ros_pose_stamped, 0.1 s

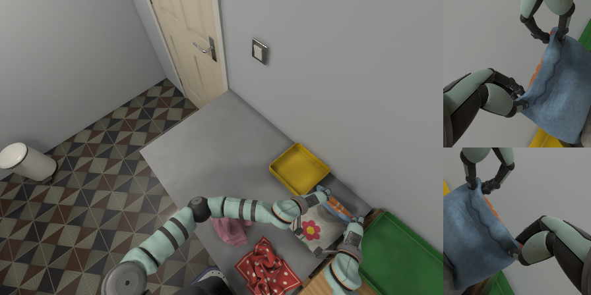R 727 -81 184, 64 0 -77, 72 35 60, 3, tips 12 35 103, 14 50 105, 3 51 104. L 726 50 184, 63 0 -77, -73 34 -60, 3, tips 15 -33 104, 22 -48 105, 5 -50 106. Base. Camera 374 69 983, 23 42 -88, 77 -63 -11
right_pose: {position: {x: 0.7266, y: -0.0808, z: 0.1843}, orientation: {x: 0.537, y: 0.773, z: 0.193, w: 0.278}}
right_gripper: {position: 0.0029}
right_thumb: {thumb_x: 0.0119, thumb_y: 0.0351, thumb_z: 0.1025}
right_index: {index_x: 0.0136, index_y: 0.0504, index_z: 0.1049}
right_middle: {middle_x: 0.0033, middle_y: 0.0508, middle_z: 0.1044}
left_pose: {position: {x: 0.7261, y: 0.0499, z: 0.1840}, orientation: {x: -0.543, y: 0.769, z: -0.194, w: 0.276}}
left_gripper: {position: 0.0030}
left_thumb: {thumb_x: 0.0151, thumb_y: -0.0331, thumb_z: 0.1037}
left_index: {index_x: 0.0223, index_y: -0.0476, index_z: 0.1055}
left_middle: {middle_x: 0.0046, middle_y: -0.0499, middle_z: 0.1058}
base: {forward: 0.0000, left: 0.0000, turn_left: 0.000}

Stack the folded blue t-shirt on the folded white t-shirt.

right_pose: {position: {x: 0.7155, y: -0.0810, z: 0.1782}, orientation: {x: 0.538, y: 0.774, z: 0.193, w: 0.273}}
right_gripper: {position: 0.0000}
right_thumb: {thumb_x: 0.0163, thumb_y: 0.0569, thumb_z: 0.0916}
right_index: {index_x: 0.0163, index_y: 0.0329, index_z: 0.0978}
right_middle: {middle_x: 0.0038, middle_y: 0.0428, middle_z: 0.1006}
left_pose: {position: {x: 0.7148, y: 0.0496, z: 0.1787}, orientation: {x: -0.543, y: 0.771, z: -0.189, w: 0.273}}
left_gripper: {position: 0.0000}
left_thumb: {thumb_x: 0.0166, thumb_y: -0.0574, thumb_z: 0.0913}
left_index: {index_x: 0.0161, index_y: -0.0302, index_z: 0.0972}
left_middle: {middle_x: 0.0043, middle_y: -0.0386, middle_z: 0.1003}
base: {forward: 0.0000, left: 0.0001, turn_left: 0.000}
